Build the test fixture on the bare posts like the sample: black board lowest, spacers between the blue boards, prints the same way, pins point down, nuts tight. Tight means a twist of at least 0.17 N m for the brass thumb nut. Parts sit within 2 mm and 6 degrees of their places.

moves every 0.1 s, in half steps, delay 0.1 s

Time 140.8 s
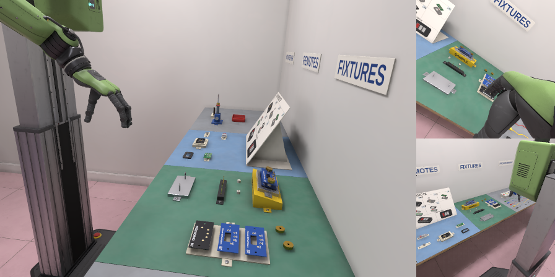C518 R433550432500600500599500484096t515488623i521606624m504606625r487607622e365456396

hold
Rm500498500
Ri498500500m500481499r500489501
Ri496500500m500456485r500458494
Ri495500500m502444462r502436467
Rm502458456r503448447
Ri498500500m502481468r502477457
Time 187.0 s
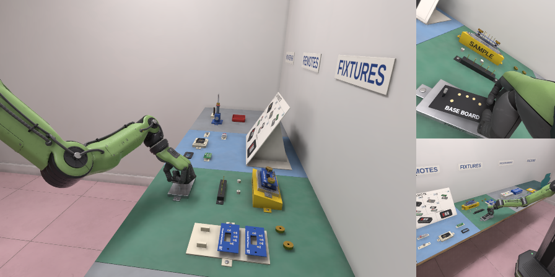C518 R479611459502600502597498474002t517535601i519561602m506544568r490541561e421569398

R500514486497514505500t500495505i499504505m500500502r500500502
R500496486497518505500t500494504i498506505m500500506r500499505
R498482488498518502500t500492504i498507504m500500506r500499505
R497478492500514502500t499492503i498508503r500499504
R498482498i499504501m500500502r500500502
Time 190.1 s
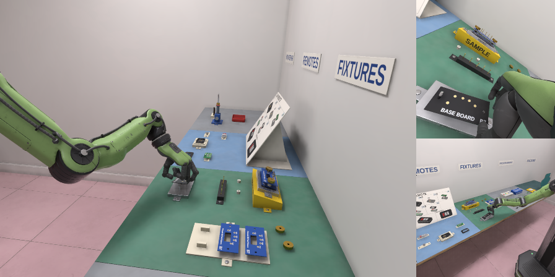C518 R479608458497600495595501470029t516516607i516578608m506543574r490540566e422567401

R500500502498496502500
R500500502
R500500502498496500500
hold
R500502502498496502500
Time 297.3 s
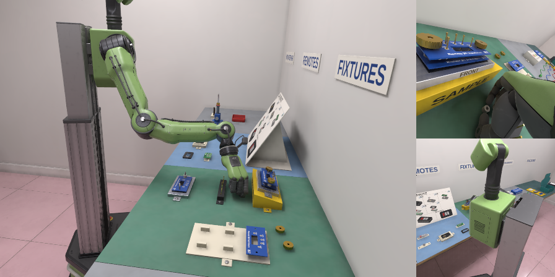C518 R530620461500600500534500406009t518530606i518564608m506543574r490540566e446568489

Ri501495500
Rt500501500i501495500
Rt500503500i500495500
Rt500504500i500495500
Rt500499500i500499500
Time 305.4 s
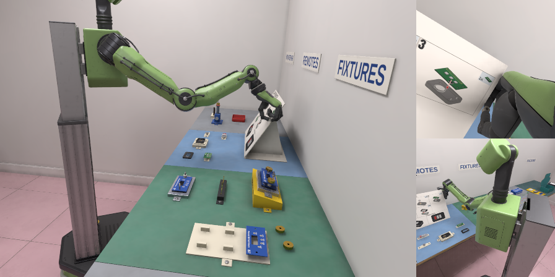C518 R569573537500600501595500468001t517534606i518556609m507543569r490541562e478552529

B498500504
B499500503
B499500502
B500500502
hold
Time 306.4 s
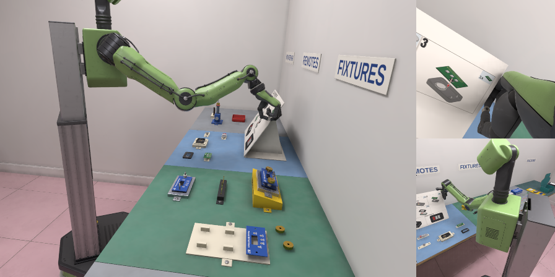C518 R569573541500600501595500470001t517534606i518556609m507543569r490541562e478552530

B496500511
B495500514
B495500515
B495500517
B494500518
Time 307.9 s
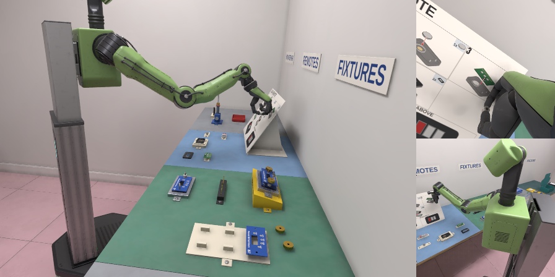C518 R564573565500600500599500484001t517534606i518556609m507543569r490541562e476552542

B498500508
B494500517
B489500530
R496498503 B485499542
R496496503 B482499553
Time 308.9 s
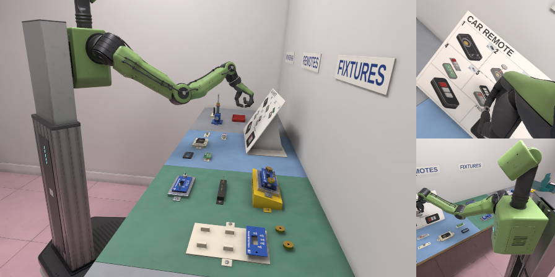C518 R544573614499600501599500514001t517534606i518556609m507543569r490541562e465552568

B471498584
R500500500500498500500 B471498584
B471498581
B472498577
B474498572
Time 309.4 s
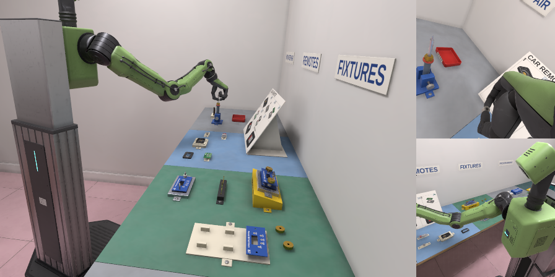C518 R511573653500600500590500543001t517534606i518556609m507543569r490541562e449552586

B477498565
B480499556
B484499546
R502500500 B487499535
R502500500 B491499525
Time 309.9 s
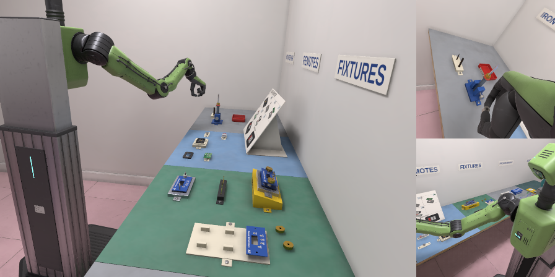C518 R484573673500600500581500559001t517534606i518556609m507543569r490541562e438552595

R502502500500500500500 B495499513
R502502500 B497499502
R502502500 B492500493
B482500484
B472500475
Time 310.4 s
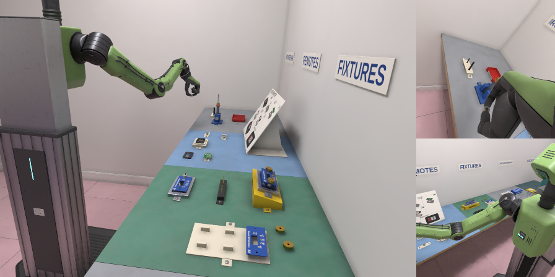C518 R478574674500600500578500562001t517534606i518556609m507543569r490541562e435552592

R499492492502502500500 B464501467
B456501459
R502500498 B448502454
B441503449
R499496496 B436503443
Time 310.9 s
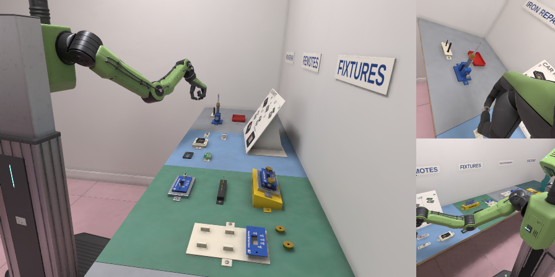C518 R490574635500600500586500551001t517534606i518556609m507543569r490541562e437552555

B432504441
B429504438
B426505436
B425505436
B426505437
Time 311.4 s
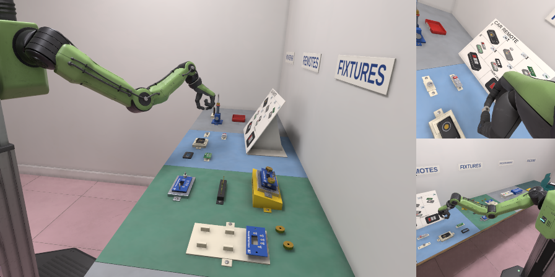C518 R499573566500600500595500531001t517534606i518556609m507543569r490541562e430552499

R498498498 B428505439
B430504442
B433504446
B439503450
B445503453
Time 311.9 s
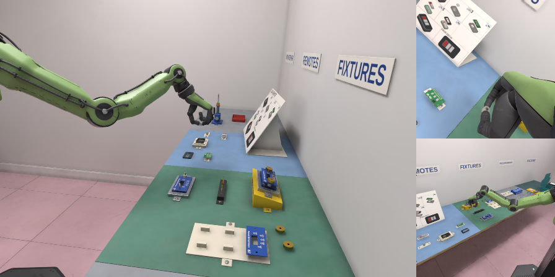C518 R494573504500600500599500513001t517534606i518556609m507543569r490541562e416552457

B452503460
R501502504 B459502467
R501502504 B468502475
B477501483
R501502506 B486501490
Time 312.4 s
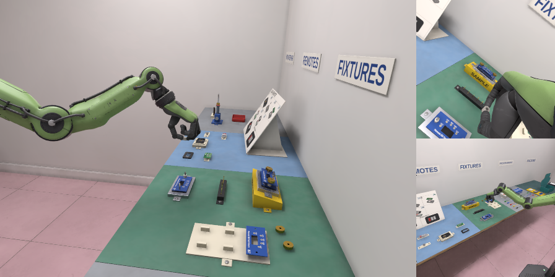C518 R482573458500600501600500498001t517534606i518556609m507543569r490541562e397552422

hold
hold
hold
hold
hold
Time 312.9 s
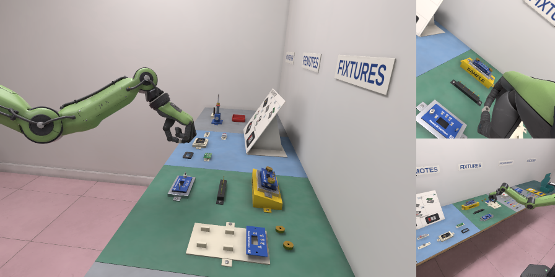C518 R481573456500600501600500497001t517534606i518556609m507543569r490541562e396552421

hold
hold
hold
R502528502498498500500
R504556501498496500500
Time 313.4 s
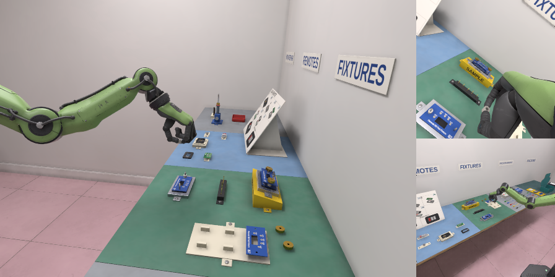C518 R481573455500600501600500497001t517534606i518556609m507543569r490541562e396552421

R507584503498494498500
R509594505499492496500
R509596505499492496500
R507582503501492494500
R505562503501494494500
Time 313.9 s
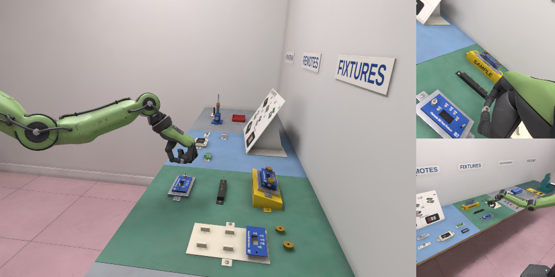C518 R483595456502600499600498503001t517534606i518556609m507543569r490541562e392558421

R502544502501496496500
R502524502502498498500
hold
hold
hold
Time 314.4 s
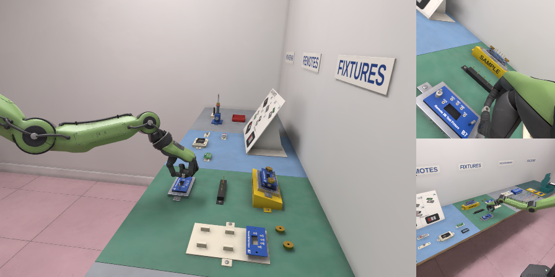C518 R484603456504600500600496506001t517534606i518556609m507543569r490541562e391559421

hold
R494512501500498500500
R486526502
R482530503500496500500
R486522502
R492512501
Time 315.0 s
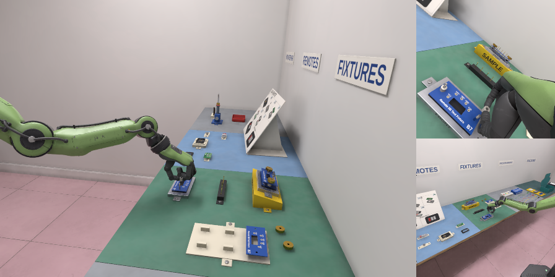C518 R481607457504600500600496507001t517534606i518556609m507543569r490541562e389561420

hold
hold
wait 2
R500504502
R500508502
R500508502
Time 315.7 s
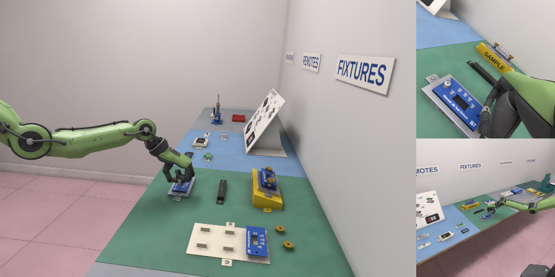C518 R480609457504600501600496508001t517534606i518556609m507543569r490541562e388562420

R500506500
R500504500
hold
hold
hold
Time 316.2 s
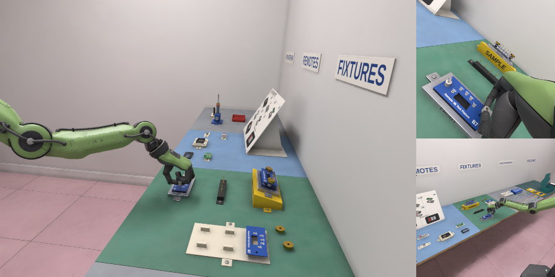C518 R481610457504600501600496508001t517534606i518556609m507543569r490541562e388562420

R500510502498498500500
R500520500
R498524500500498500500
R498522500500498500500
R500514500
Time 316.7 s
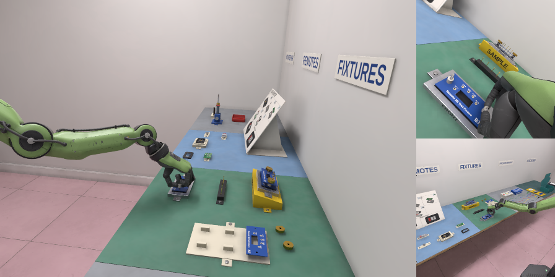C518 R480614457504600500599496509001t517534606i518556609m507543569r490541562e388562421

hold
hold
Rt500501500
R500502500t500501500i500499500
Rt500499500i500501500
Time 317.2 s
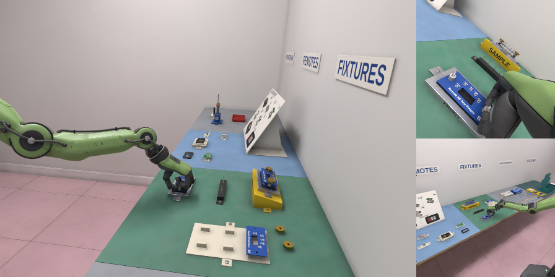C518 R480615457504600500599496510001t517534607i518556608m507543569r490541562e388562421

Rt500498500i500502500
Rt500496500i499504500
Rt500495501i499505500
hold
Rt500497500i499503500
Rt500497500i500501500
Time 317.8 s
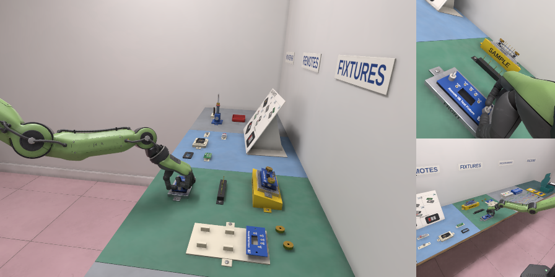C518 R481615457504600500599496510008t517529607i518562608m507543569r490541562e388562421

hold
hold
Rt500502500i500501500m500500505r500500504
Rt500501500i500499499m500500504
R500496500t500501500m500500502r500500501
R500472500500502500500t500501500m500500498r500500498
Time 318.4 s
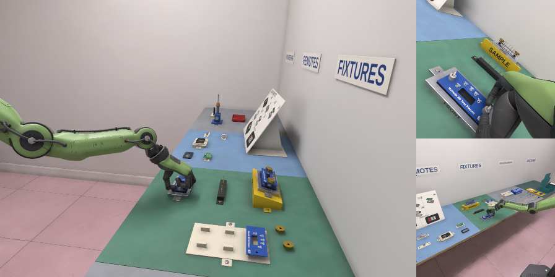C518 R480615457504600500599496510009t517529606i518562608m507543573r490540565e388562421

R501444504t501502500i500502500m500500501r500500501
R504428524503500495500
R505450526505498495500t500501500
R501480516
hold
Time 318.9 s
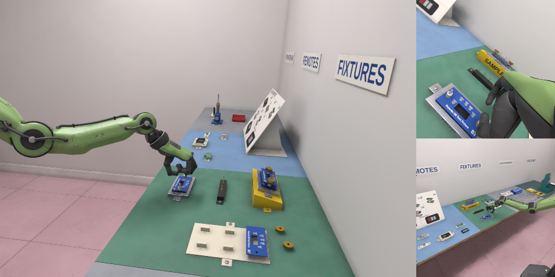C518 R481604461506600502599494509008t518531606i518563607m507543574r490540566e389562421

hold
R502484522503496495500 B500500500
R504466546509494492500
R506448570512492488500
R506440578514490487500
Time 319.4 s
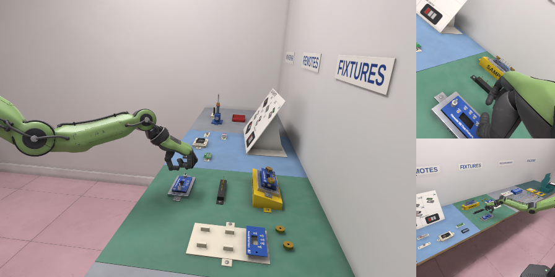C518 R482598469511599508599488512008t517531606i518564607m507543574r490540566e389561424

R502436581516488485500
R502432579516488485500
R500430579516488485500
R499428577516490485500
R495426576516490485500
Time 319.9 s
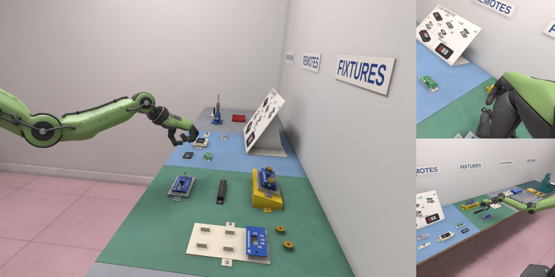C518 R483582487521596521595475519008t517531606i518564607m507543574r490540566e389558431

R492426572516490485500
R491430565514490485500
R491440554512492488500
R493452542508494490500
R495468529507496493500
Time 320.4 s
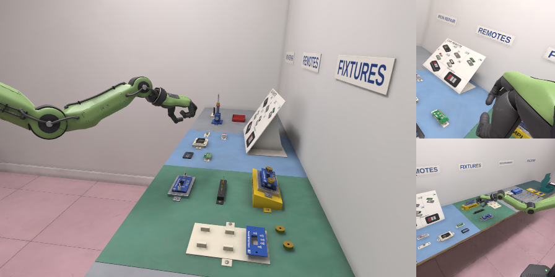C518 R481564504530589534589462523008t517531606i518564607m507543574r490540566e388555439

R497482517
hold
R500498502500500500500
R500502500
hold
hold
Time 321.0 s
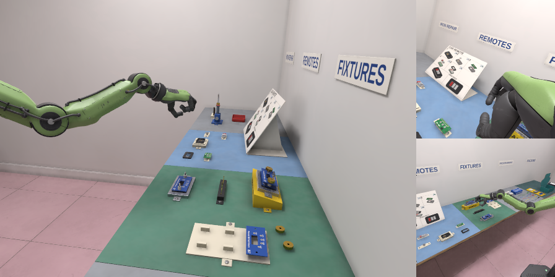C518 R481561507531588536588459523008t517531606i518564607m507543574r490540566e388554442

hold
R500502498
hold
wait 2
Rt500499501i499501502m500500501
Rt501494509i499509512m499501510r500499505
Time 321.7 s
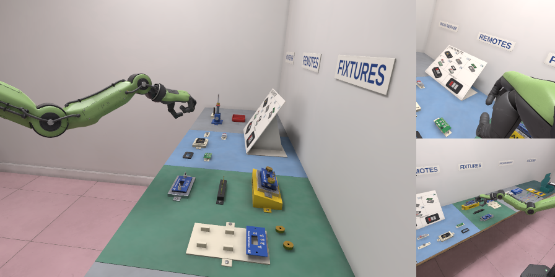C518 R481561507531588536588459523008t517531606i518564607m507543574r490540566e388554441

Rt500479517i499525518m498514535r499502526
Rt498468516i500536513m497537547r497528551
Rt498466508i503531504m498558539r496556549
Rt500479502i502514500m499551518r498556529
Rt499489499i504502500m500529503r500537506
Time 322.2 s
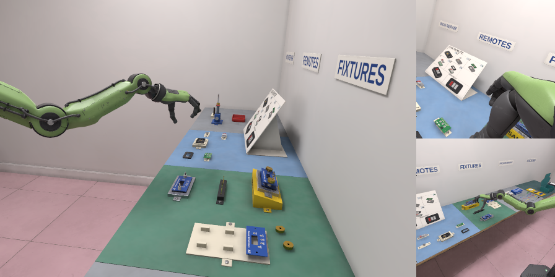C518 R481561507531588536588459523092t516493624i519604625m503596627r487587623e388554441

Rt499496499i503502500m501511499r501515499
Rt499497499i502503499r500510498
Rr500507499
R500494488498502502500t499508501i500489501m500492500r500493499
R504482465493508507500t499511501i500489500m500488499r500489500
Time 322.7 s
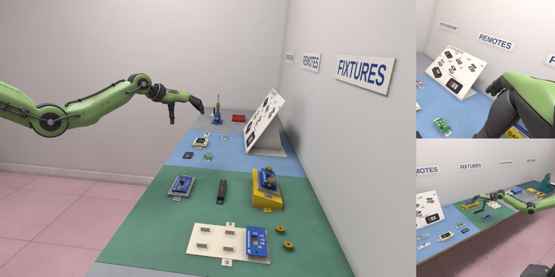C518 R481561506531588536588460523096t515489623i521602625m504605626r487604622e388554441

R509468437490512514500t500513501i500489500m500489500r500489500
R514458420487518519500t500512500i500491499m500488500r500488500
R515456410485520521500t500512500i500488500m500488500r500488500
R516454406488522522500t500512500i500489500m500488500r500489500
R516456404490524522500t500505500i500494500m500495500r500495500
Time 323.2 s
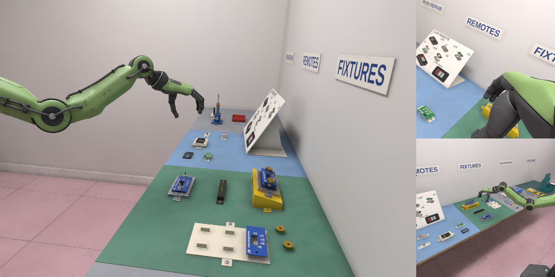C518 R484552486521595523596476512059t515509624i521582625m504585625r487583622e395547435

R516456404490524522500t500504500i500497500m500495500r500496500
R515456402491524520500i500498500m500499500r500498500
R515456402495526517500t501513498i500492499m500496499
R515456402497526515500t500502500i500498500m500499500
R513456402498526514500t500499500i500502500m500499500
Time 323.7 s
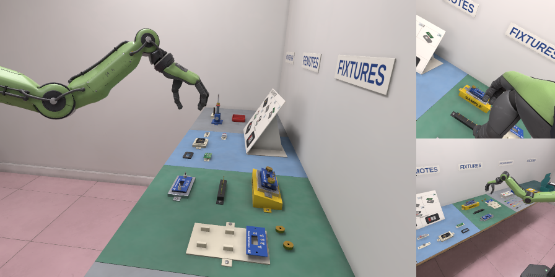C518 R487541461509599514599493492043t516519624i521575625m504580625r487580622e403535427

R512460407500526512500
R510464417501524508500
R508472432501518504500
R505478450500514502500
R503488469500508502500
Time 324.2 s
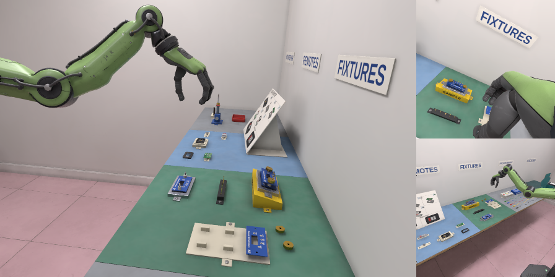C518 R490532442504599514596500474050t515514624i521579625m504580625r487580622e407527419

R502494486
hold
hold
R498500500
B502500500
B508500502
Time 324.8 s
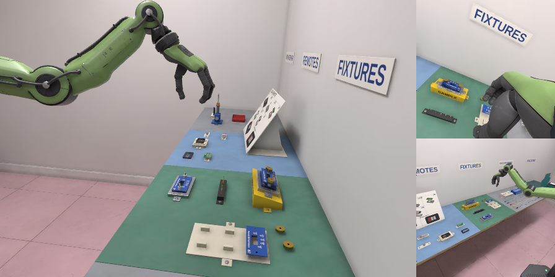C518 R490532440504599514596500472050t515514624i521579625m504580625r487580622e408526419

B516500504
B525500505
B534500505
B542500506
B549500508
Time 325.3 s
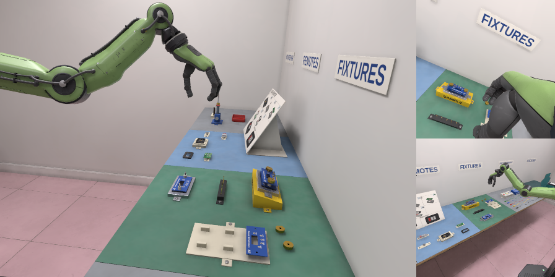C518 R499531452504599514597500475050t515514624i521579625m504580625r487580622e419526431

B556500511
B562500513
B566501515
B570501517
B573501517
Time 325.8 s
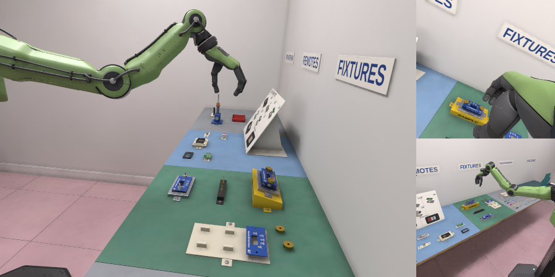C518 R521532482503599514598500479050t515514624i521579625m504580625r487580622e442526458

B575501516
B575501518
B574501518
B573501517
B571501516
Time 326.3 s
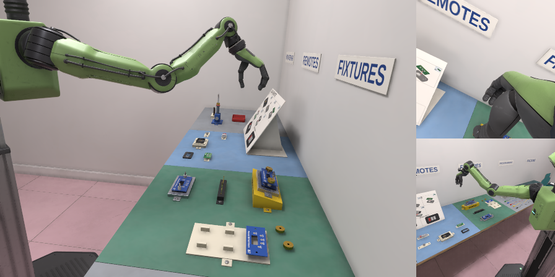C518 R546532521502599514599500485050t515514624i521579625m504580625r487580622e469526492

B567501516
B562501514
B556501513
B550501511
B542500510
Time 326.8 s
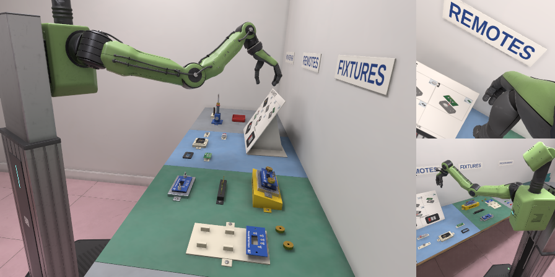C518 R566532556501599514600500490050t515514624i521579625m504580625r487580622e489526522

B535500507
B526500506
B518500505
B509500503
hold
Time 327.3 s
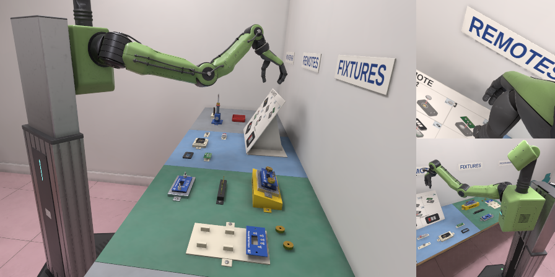C518 R574532571501599514600500492050t515514624i521579625m504580625r487580622e497526533

hold
hold
hold
hold
hold
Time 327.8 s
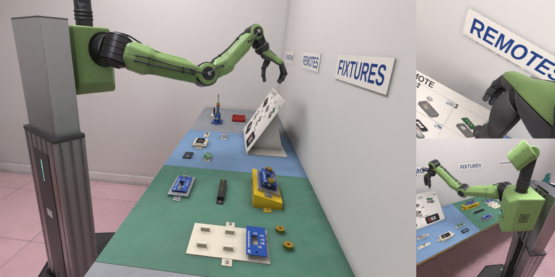C518 R574532571501599514600500492050t515514624i521579625m504580625r487580622e497526534

hold
R519512493500500502500t500502500i500499500m500499500r500498500
R540528485499502504500t500505500i500495500m500495500r500495500
R557540480501502504500r500495500
R561546477502502502500t500504500i500495500m500495500r500495500
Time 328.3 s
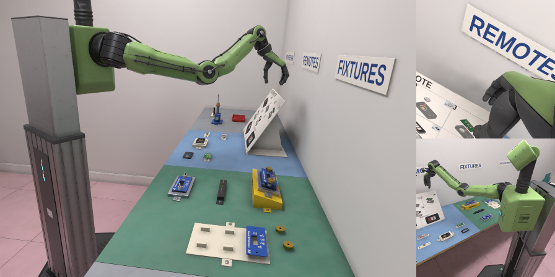C518 R579535570499599514600502492045t515517624i521577625m504577625r487577622e498522533

R557544478504502497500i500499500m500499500
R549538479503500495500t501513498i500493499m500497499
R530534487501500496500t500502500i500499500m500499500
R509534494t501513497i500492499m500495499
R494532501496500499500t499495501i500502501m499499501
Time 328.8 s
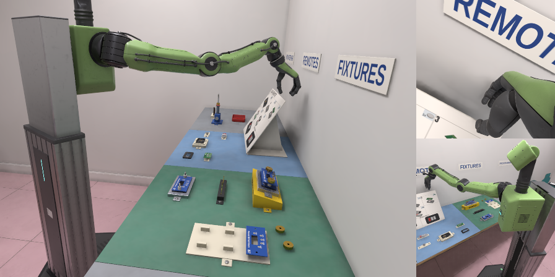C518 R590546565500599516600501491031t516526624i521571625m505573625r487573622e499517532

R486530502494500499500
R482528503494500499500
R482528503494500499500m500501500
R482526503
R484524503496500501500
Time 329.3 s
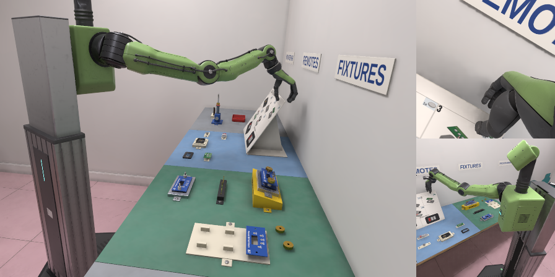C518 R587553566501599512600500491035t515522624i521572626m504572626r487573622e498526531

R490516502
hold
hold
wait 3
R500496500
hold
